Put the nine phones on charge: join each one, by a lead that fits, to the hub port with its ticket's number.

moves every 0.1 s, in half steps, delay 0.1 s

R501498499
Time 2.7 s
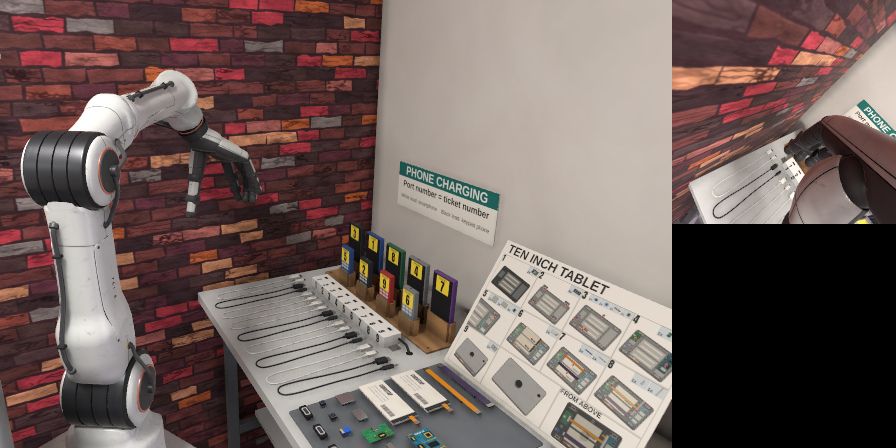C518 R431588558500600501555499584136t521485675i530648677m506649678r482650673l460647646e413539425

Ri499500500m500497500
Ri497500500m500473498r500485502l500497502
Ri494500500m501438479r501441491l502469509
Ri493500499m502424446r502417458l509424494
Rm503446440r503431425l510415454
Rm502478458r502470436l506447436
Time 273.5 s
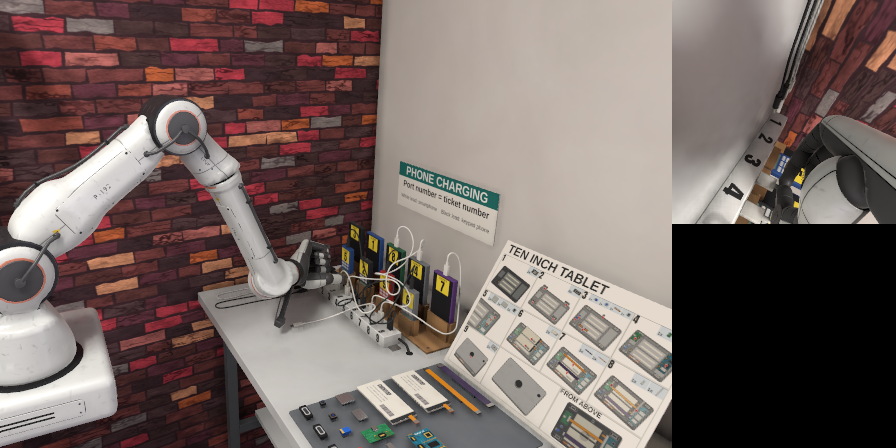C518 R508644582588524540458502591000t524557654i526577655m509562596r486557586l470557578e426534494

Rt500488501i498511502l500499502
Rt500495501i499504501m500500503r500500503l500500502
Rt500499500m500499505r500500502l501500502
Rt500501500i500499500m500500503l501500502
Rm500501503l501500502
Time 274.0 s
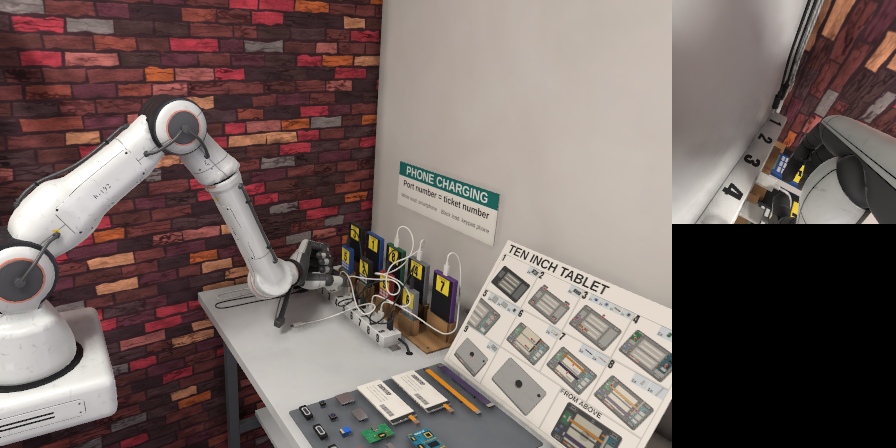C518 R507644582588524540458502591007t524546655i525587657m509561604r486557593l469556582e426534494

Rl500500502
Rl500499502
hold
R495496496
R477486486
R457474476501498503500l501500500
R446470459507496517500
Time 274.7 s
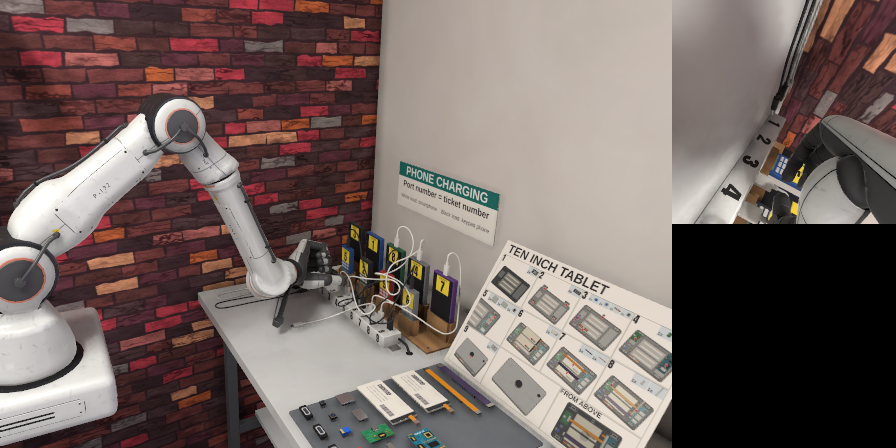C518 R506643581588524540458502591006t524547655i525587657m509562605r486557594l469555584e425532494

R443474448513494532500
R453484445518492542500
R467490447519490550500
R485494455520488555500
R499494464520486555500
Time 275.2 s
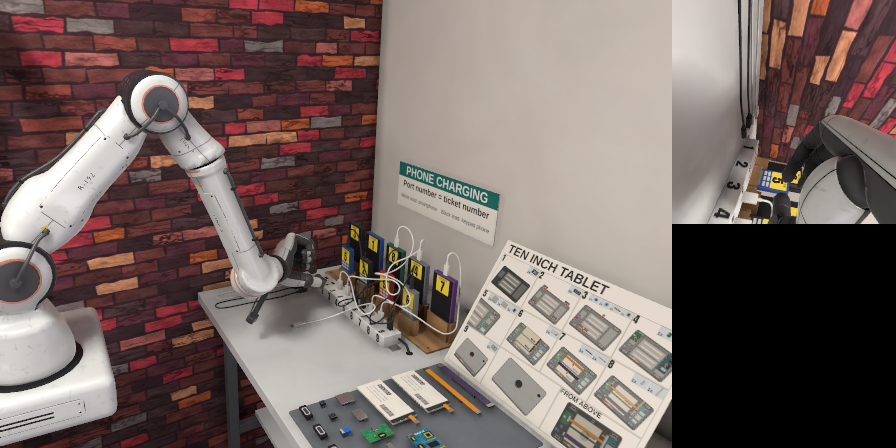C518 R491638568573546551456474586006t524547655i525587657m509562605r486557594l470555584e423522480

R508496469515484556500
R513496473512482554500
R517496474505480554500
R517498474497476554500t500503500i500497500
R516496476490474551500t501505498i501494498m500500499r500500499l500500499
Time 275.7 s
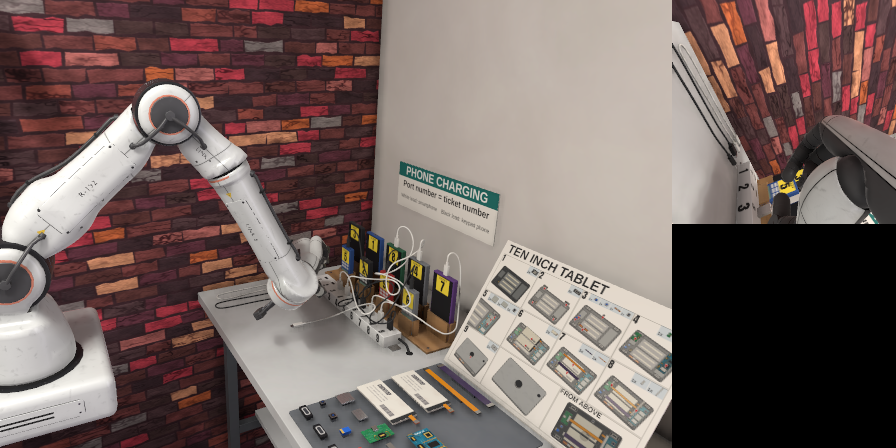C518 R491639562538566565462447576006t524547655i525587657m509562605r486557594l470555584e431526474

R514496477483476547500t500502500i500498500m499500500r500501500l500500501
R514496477473476544500t501505498i501494497m500500499r500500499l500500499
R514498477466478539500t500499501i500501501m500500501r500500501l500500501
R509502478459482535500
R504510480454486531500
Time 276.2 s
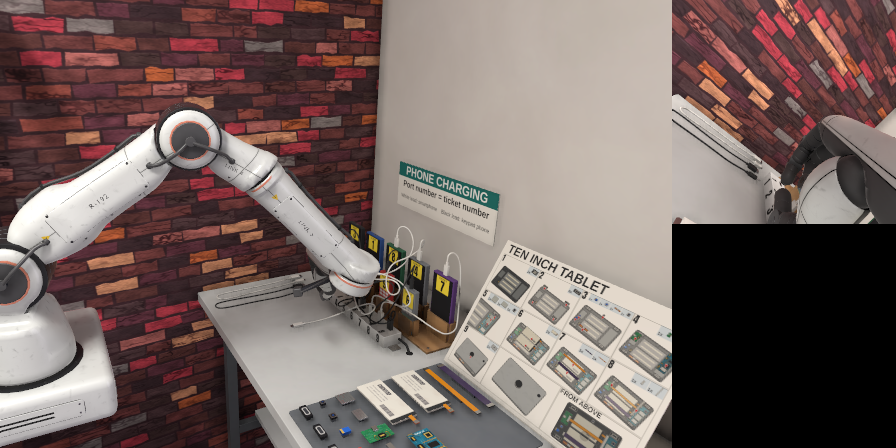C518 R493640554488586549469450580000t525551654i526582656m509562605r486557594l469555584e441538473

R501516479451492526500
R497522478448496523500
R494524479447498521500
R496528480446502516500
R497538484455504508500
